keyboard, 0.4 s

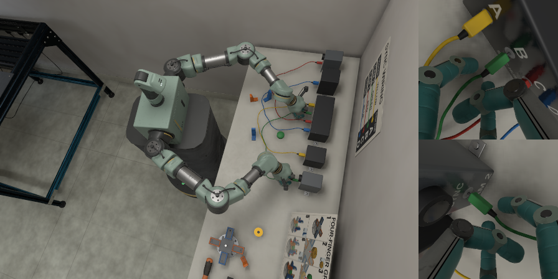R 151 1384 315, 50 85 -14, -82 52 24, 31, tips 0 28 102, 18 11 147, -18 11 147. L 256 1384 672, 53 85 -3, 80 -51 -32, 31, tips 0 -28 102, 18 -11 147, -18 -11 147. Base. Camera 1437, -17 91 37, 98 19 0

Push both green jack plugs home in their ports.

R> a1 x1 L> f1 j1 x1
